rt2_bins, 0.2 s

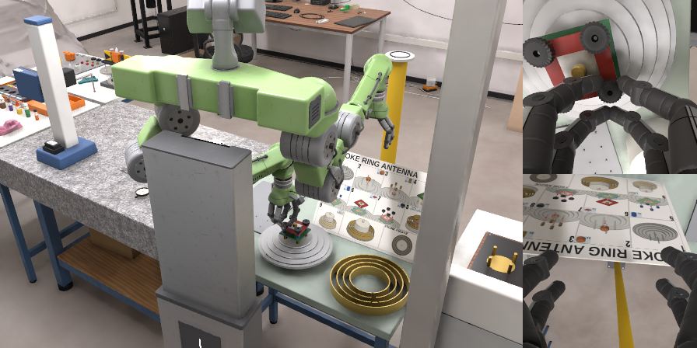R 589 -216 344, 0 0 -100, 0 100 0, 100, tips 18 -58 146, 18 58 147, -18 58 147, -18 -58 147. L 303 -24 124, 0 0 -100, -93 37 0, 12, tips 18 14 145, 18 -14 145, -18 -4 146, -18 5 146. Base. Camera -971 -641 1139, 76 41 -50, 47 -88 -2

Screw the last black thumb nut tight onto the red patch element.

0 128 128 128 128 128 128 52 128 128 128 128 128 128 128 128 128 128 128 128 128 129 128 128 128 128 235 128 144 135 128 105 139 128 103 143 128 153 143 128 128 128
